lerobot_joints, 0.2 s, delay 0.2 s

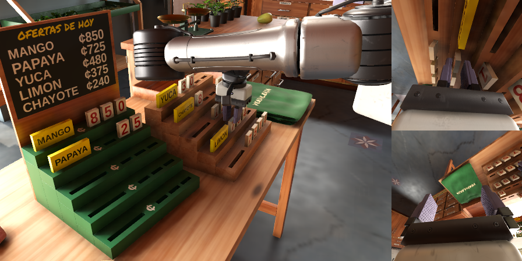R joints 121 63 -96 130 -65 98 -113, 359 -269 429, 0 0 -100, 0 100 0, 94. L joints 80 31 -103 108 76 -76 13, 453 100 116, -1 0 -100, 92 40 -1, 22. Torso joints 467. Camera -179 747 573, 68 -54 -49, -62 -78 1
{"right_j1.pos": 121.5, "right_j2.pos": 63.1, "right_j3.pos": -96.3, "right_j4.pos": 129.6, "right_j5.pos": -65.1, "right_j6.pos": 97.7, "right_j7.pos": -112.6, "right_grip.pos": 100, "left_j1.pos": 79.7, "left_j2.pos": 31.3, "left_j3.pos": -103.2, "left_j4.pos": 108.3, "left_j5.pos": 75.9, "left_j6.pos": -75.6, "left_j7.pos": 13.2, "left_grip.pos": 23, "t1.pos": 466.9}

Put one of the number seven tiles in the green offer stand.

{"right_j1.pos": 121.5, "right_j2.pos": 63.1, "right_j3.pos": -96.3, "right_j4.pos": 129.6, "right_j5.pos": -65.1, "right_j6.pos": 97.7, "right_j7.pos": -112.6, "right_grip.pos": 100, "left_j1.pos": 78.5, "left_j2.pos": 31.0, "left_j3.pos": -103.7, "left_j4.pos": 107.4, "left_j5.pos": 74.7, "left_j6.pos": -74.8, "left_j7.pos": 13.1, "left_grip.pos": 0, "t1.pos": 467.0}
